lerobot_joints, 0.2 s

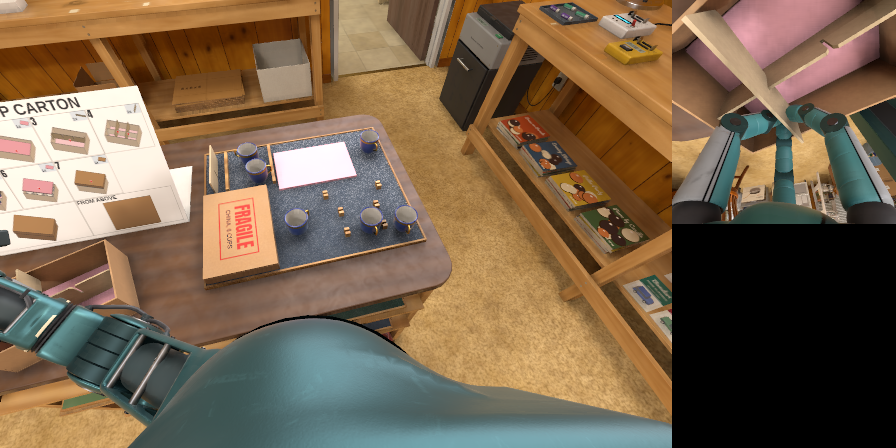R joints -58 52 79 0 -100 -168, 355 476 80, -17 -4 -98, -65 -74 15, 0, tips 0 -7 151, 10 6 153, -6 3 152. Torso joints 435. Base. Camera 98 -16 597, 54 -12 -83, -23 -97 0
{"j1.pos": -58.1, "j2.pos": 52.5, "j3.pos": 79.2, "j4.pos": -0.5, "j5.pos": -99.8, "j6.pos": -168.2, "grip.pos": 0, "thumb_x.pos": 0.0, "thumb_y.pos": -7.3, "thumb_z.pos": 151.3, "index_x.pos": 9.6, "index_y.pos": 5.6, "index_z.pos": 152.9, "middle_x.pos": -5.6, "middle_y.pos": 3.2, "middle_z.pos": 151.9, "t1.pos": 435.2, "forward.pos": 0.0, "left.pos": 0.0, "turn_left.pos": 0.0}

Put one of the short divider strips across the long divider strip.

{"j1.pos": -58.4, "j2.pos": 54.4, "j3.pos": 76.1, "j4.pos": -0.9, "j5.pos": -100.4, "j6.pos": -167.9, "grip.pos": 0, "thumb_x.pos": 0.0, "thumb_y.pos": -0.2, "thumb_z.pos": 147.7, "index_x.pos": -3.6, "index_y.pos": -2.4, "index_z.pos": 145.5, "middle_x.pos": 4.9, "middle_y.pos": -2.9, "middle_z.pos": 145.6, "t1.pos": 435.2, "forward.pos": 0.0, "left.pos": 0.0, "turn_left.pos": 0.0}
